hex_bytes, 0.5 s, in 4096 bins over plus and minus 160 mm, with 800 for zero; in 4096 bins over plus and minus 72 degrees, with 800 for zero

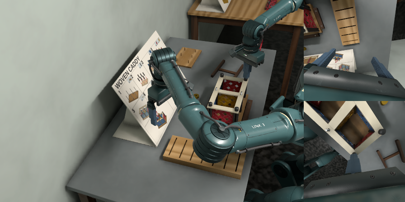R 330 824 1136, -1 100 0, -62 -1 79, 0. L -7 739 836, 0 100 0, -70 0 -72, 110. Base. Camera 954, -5 63 77, 100 8 0

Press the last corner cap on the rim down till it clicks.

77C83E5DE8028027E7AC3800800800800800800000800800800
